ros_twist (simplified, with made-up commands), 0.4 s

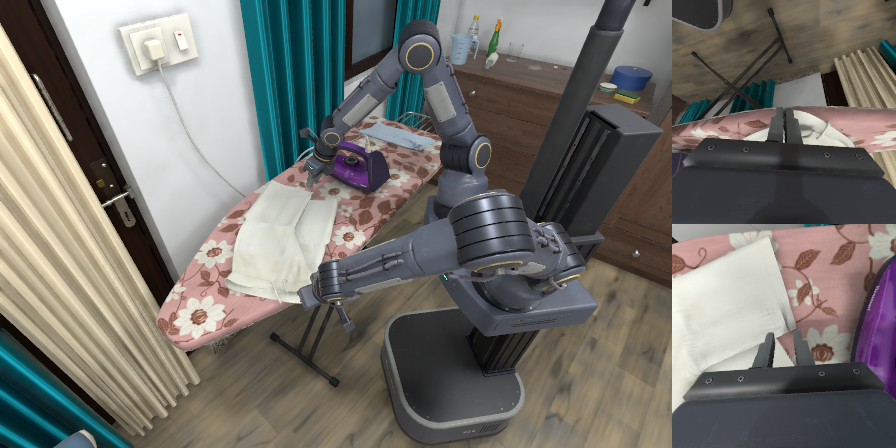R 491 -341 917, 28 -23 -93, -66 -75 -2, 26. L 522 90 873, 15 -48 -87, 95 31 0, 2. Camera 552 637 1615, -10 -73 -67, -99 14 0

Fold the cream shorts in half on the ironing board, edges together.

right_twist: {linear: {x: -0.045, y: 0.040, z: 0.012}, angular: {x: 0.03, y: 0.03, z: -0.69}}
right_gripper: {position: 0.026}
left_twist: {linear: {x: 0.000, y: 0.000, z: 0.000}, angular: {x: 0.00, y: 0.00, z: 0.00}}
left_gripper: {position: 0.005}
